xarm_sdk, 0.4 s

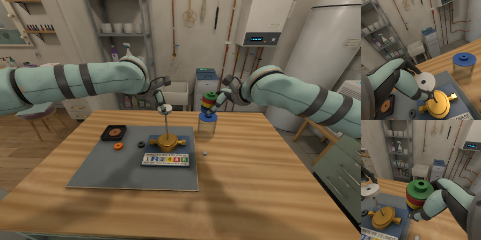R 578 -89 237, 11 63 -77, 99 -17 0, 48, tips 12 8 104, 17 69 105, 3 69 105. L 598 72 222, 7 -38 -92, -99 -16 -1, 33, tips 12 -7 105, 12 -68 105, 5 -37 53. Base. Head 1 28. Camera 157 2 487, 81 2 -59, 2 -100 0
right.set_servo_cartesian([578.5, -89.1, 237.1, -179.8, -40.1, 79.9])
right.set_gripper_position(507)
right.move_thumb(11.7, 8.4, 104.4)
right.move_index(17.3, 68.7, 105.3)
right.move_middle(2.9, 69.5, 105.4)
left.set_servo_cartesian([598.5, 72.0, 222.0, -179.7, -22.6, -80.8])
left.set_gripper_position(347)
left.move_thumb(12.1, -7.5, 104.6)
left.move_index(12.3, -68.5, 105.1)
left.move_middle(5.3, -37.5, 52.8)
base.move(0.0, 0.0, 0.0)
head.move(1.4, 28.4)

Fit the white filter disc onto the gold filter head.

right.set_servo_cartesian([578.1, -89.0, 237.6, -179.8, -40.1, 80.0])
right.set_gripper_position(354)
right.move_thumb(14.7, 31.4, 101.4)
right.move_index(16.6, 54.6, 103.3)
right.move_middle(3.5, 61.1, 104.2)
left.set_servo_cartesian([598.2, 71.9, 214.1, -179.6, -22.6, -80.8])
left.set_gripper_position(186)
left.move_thumb(13.0, -27.6, 102.4)
left.move_index(14.7, -49.0, 101.4)
left.move_middle(5.3, -37.5, 52.7)
base.move(0.0, -0.1, 0.0)
